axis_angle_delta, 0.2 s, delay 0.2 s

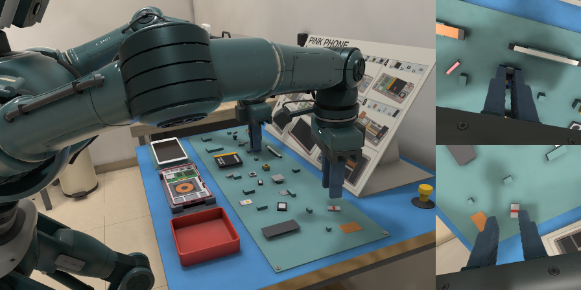R 548 -308 57, 1 -1 -100, 28 96 -1, 25. L 538 -1 20, 2 2 -100, 1 -100 -2, 8. Base. Camera 222 -735 376, 26 88 -40, 95 -31 -9

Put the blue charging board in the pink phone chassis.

right position: 0.0 0.0 0.0
left position: -1.1 -1.0 2.8; rotation: 0.00 -0.01 -1.00 4.2; gripper: 0.6
base: 0.0 0.0 0.0
